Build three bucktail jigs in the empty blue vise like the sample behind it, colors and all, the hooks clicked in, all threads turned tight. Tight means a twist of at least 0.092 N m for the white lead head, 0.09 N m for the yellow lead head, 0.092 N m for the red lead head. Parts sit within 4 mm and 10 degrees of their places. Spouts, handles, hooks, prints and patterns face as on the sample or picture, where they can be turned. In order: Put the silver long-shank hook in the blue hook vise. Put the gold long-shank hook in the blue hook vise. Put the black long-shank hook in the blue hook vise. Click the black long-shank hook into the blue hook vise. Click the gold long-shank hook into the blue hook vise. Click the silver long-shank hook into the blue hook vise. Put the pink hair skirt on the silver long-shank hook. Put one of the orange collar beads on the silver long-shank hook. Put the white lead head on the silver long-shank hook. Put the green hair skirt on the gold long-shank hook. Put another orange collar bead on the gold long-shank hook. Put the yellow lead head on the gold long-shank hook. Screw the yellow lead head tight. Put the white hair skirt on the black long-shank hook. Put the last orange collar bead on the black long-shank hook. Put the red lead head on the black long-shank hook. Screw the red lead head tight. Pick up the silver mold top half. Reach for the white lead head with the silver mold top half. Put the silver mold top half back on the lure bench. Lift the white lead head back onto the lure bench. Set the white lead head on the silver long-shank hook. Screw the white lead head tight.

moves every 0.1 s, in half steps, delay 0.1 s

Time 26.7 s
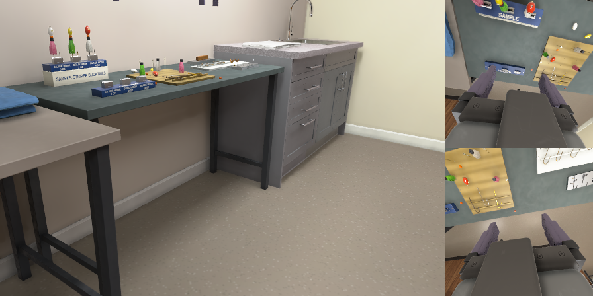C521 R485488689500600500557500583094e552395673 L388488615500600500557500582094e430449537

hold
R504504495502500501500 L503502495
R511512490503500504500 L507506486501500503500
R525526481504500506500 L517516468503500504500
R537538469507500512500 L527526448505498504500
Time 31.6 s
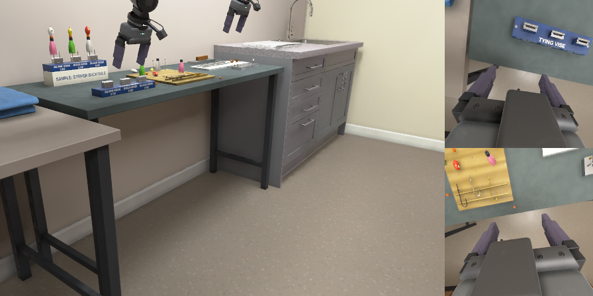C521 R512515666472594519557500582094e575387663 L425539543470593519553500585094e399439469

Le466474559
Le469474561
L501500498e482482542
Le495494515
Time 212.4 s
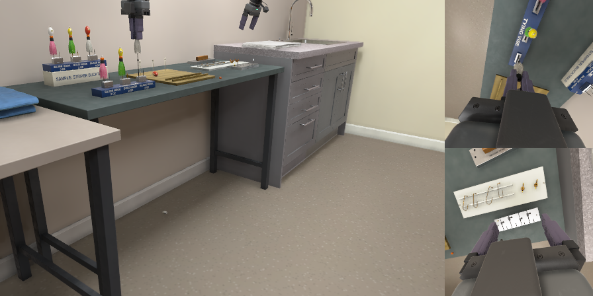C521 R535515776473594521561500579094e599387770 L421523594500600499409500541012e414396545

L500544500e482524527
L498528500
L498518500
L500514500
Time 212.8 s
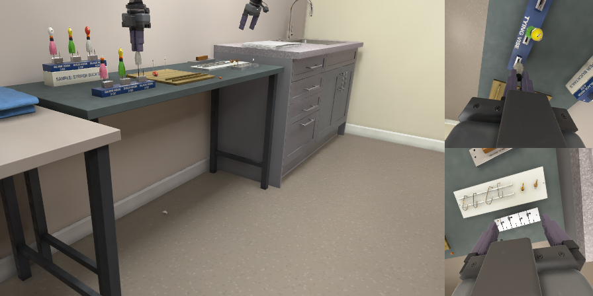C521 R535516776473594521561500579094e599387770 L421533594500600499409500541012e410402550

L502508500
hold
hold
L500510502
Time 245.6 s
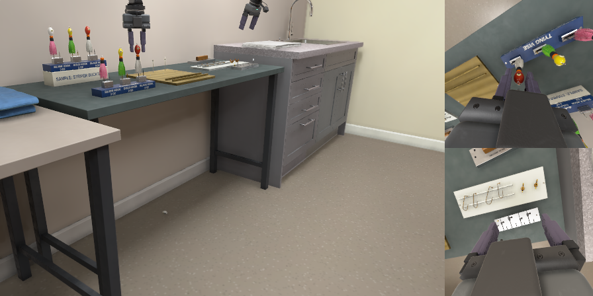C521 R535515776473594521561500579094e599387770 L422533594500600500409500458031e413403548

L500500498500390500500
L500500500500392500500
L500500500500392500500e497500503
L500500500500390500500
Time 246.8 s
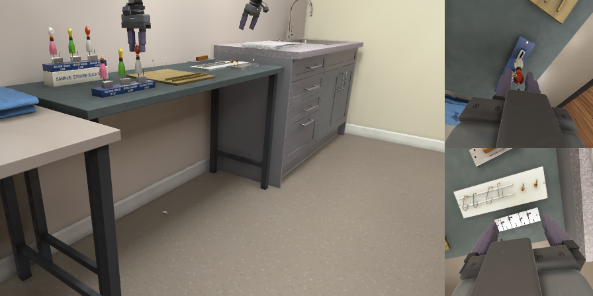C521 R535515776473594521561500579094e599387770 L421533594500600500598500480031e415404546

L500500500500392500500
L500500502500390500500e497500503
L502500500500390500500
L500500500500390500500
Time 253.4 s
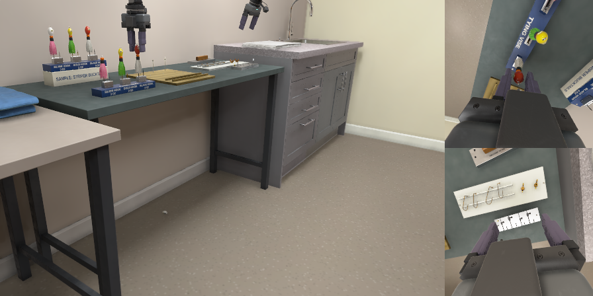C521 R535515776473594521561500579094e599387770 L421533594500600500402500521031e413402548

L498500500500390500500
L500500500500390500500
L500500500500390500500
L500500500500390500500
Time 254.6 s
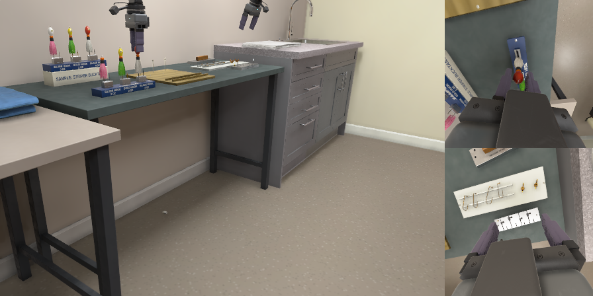C521 R535515776473594521561500579094e599387770 L421533593500600499566500425031e414403547

L500500500500390500500
L500500498500392500500
L500500500500390500500
L500500500500390500500
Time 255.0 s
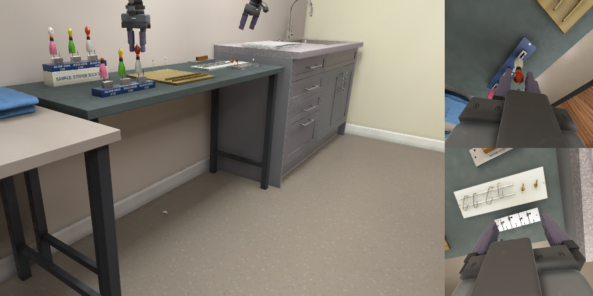C521 R535515776473594521561500579094e599387770 L422533593500600500600500499031e415404546

L500500500500390500500e498498502
L500500500500390500500
L500498502500390500500
L502500500500390500500
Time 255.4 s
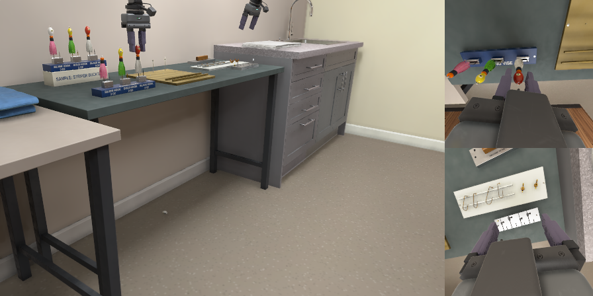C521 R535515776473594521561500579094e599387770 L421533594500600500568500574031e415404546

L500500500500390500500
L500500500500390500500
L498500500500390500500
L500500500500414500500
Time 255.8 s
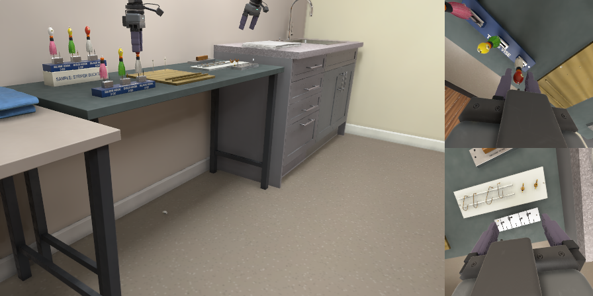C521 R535515776473594521561500579094e599387770 L422533593501600500491500600031e416404545

L500500500500460500500
L500500500500490500500
hold
L500500502500500500469
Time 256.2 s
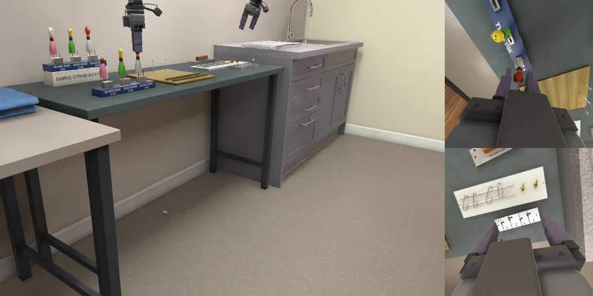C521 R535515776473594521561500579094e599387770 L421533593500600500462500593031e416404545

hold
hold
hold
L500500500
hold
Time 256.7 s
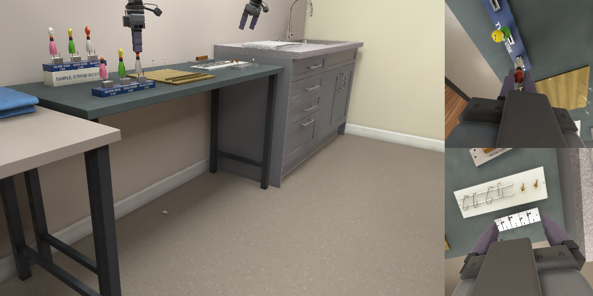C521 R535515776473594521561500579094e599387770 L422533594500600500462500593020e416404545

L500500500500526500500
L500500500500570500500
L500500500500600500500
L500500500500608500500e492496506
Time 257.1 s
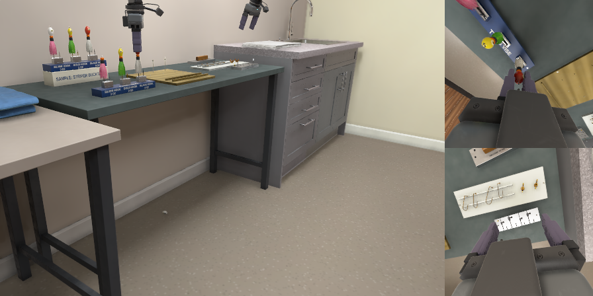C521 R535515776473594521561500579094e599387770 L422533593500600500497500600020e416404545

L500500500500610500500
L500500500500610500500
L500500500500610500500
L500500500500610500500
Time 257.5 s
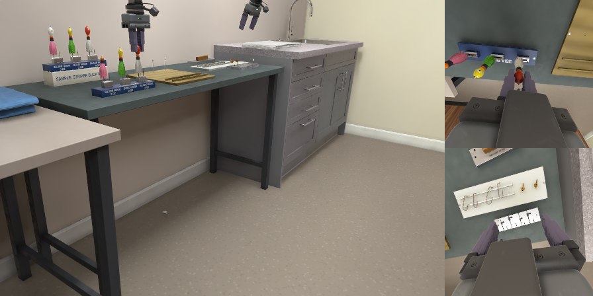C521 R535515776473594521561500579094e598387770 L422533593500600500572500570020e415404546

L500500500500610500500
L500500500500610500500
L500498502500610500500
L500498502500610500500
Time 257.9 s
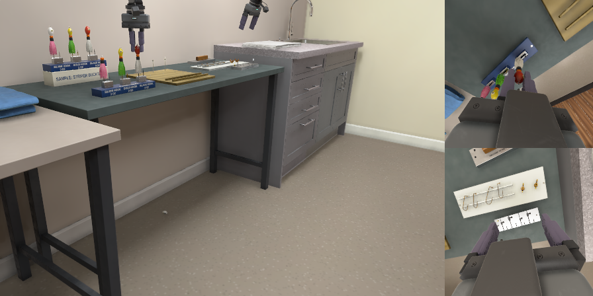C521 R535515776473594521561500579094e598387770 L421533593500600499600500493020e415404546

L500498500500610500500
L500498500500610500500
L500498500500610500500e493494505
L500498500500610500500
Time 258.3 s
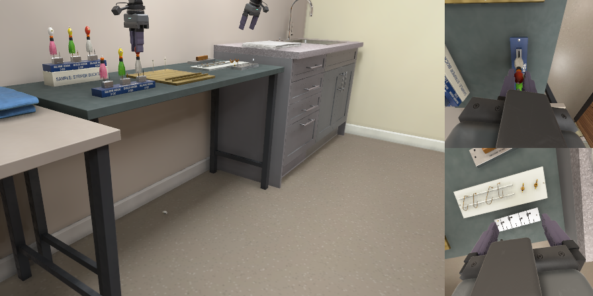C521 R535515776473594521561500579094e598387770 L421533593500600500562500422020e414403546

L500498500500610500500
L500498500500610500500
L500498500500610500500
L500498500500610500500
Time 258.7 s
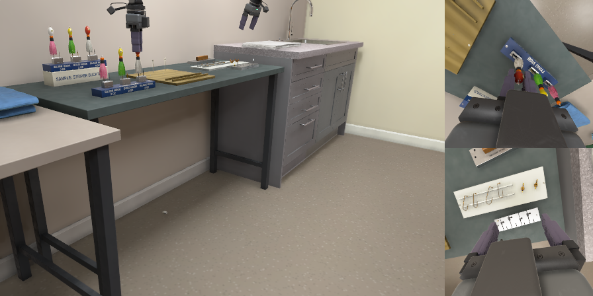C521 R535515776473594521561500579094e599387770 L421533593499600500483500401020e413403547

L500498500500610500500
L500498500500610500500
L500498500500610500500
L500498500500610500500
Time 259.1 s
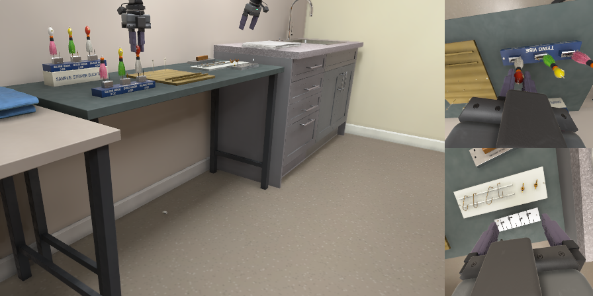C521 R535515776473594521561500579094e599387770 L421533594499600500416500446020e413403547

L500498500500610500500e492494506
L500498500500610500500
L500498500500612500500
L500498500500612500500
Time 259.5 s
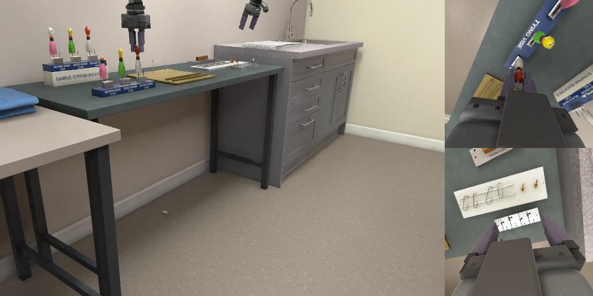C521 R535515776473594521561500579094e599387770 L421533594500600501404500527020e412402548

L500498500500586500500
L500498500500540500500
L500498500500510500500
hold
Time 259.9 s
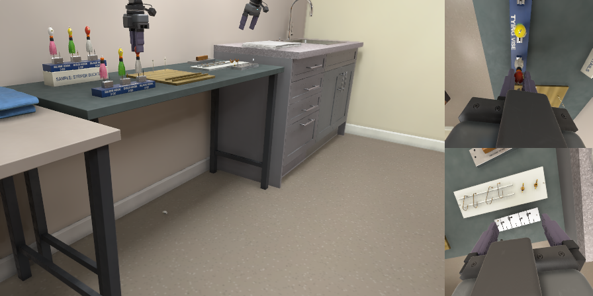C521 R535515776473594521561500579094e599387770 L422533594500600500428500569020e412402549

hold
L500498500500502500511
hold
L500498500500500500500
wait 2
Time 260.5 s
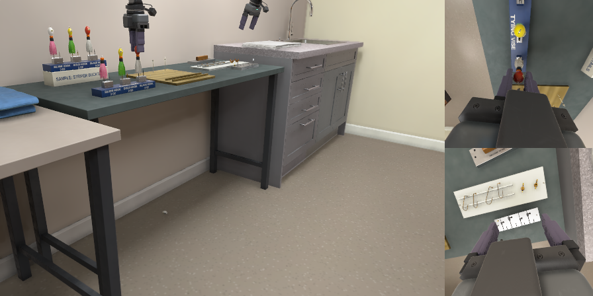C521 R535515776473594521561500579094e599387770 L422533594500600500428500569031e412402549

hold
L500500500500480500500
L500500500500444500500
L500500500500420500500
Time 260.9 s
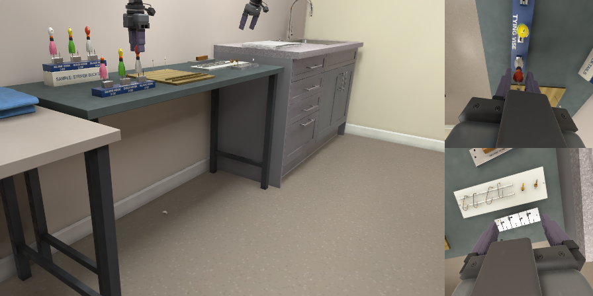C521 R535515776473594521561500579094e599387770 L422533594500600501420500560031e412402548

L500500500500412500500
L498500500500430500500
L500500500500466500500
L500500500
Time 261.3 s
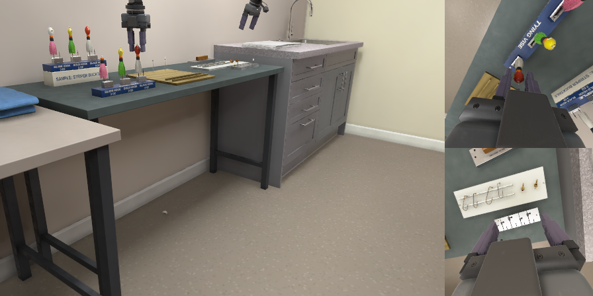C521 R535515776473594521561500579094e599387770 L421533594500600500400500509031e413402548

hold
L500500500500502500469
hold
L500500500500500500500
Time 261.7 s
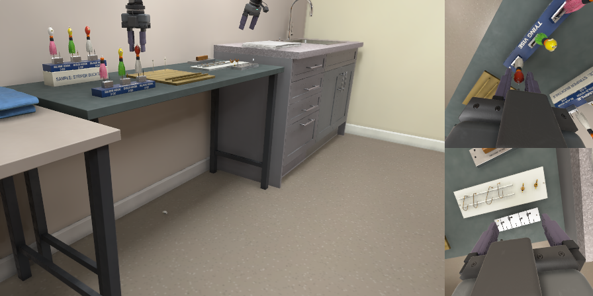C521 R535515776473594521561500579094e599387770 L421533594500600501400500509031e413402548

hold
hold
hold
hold
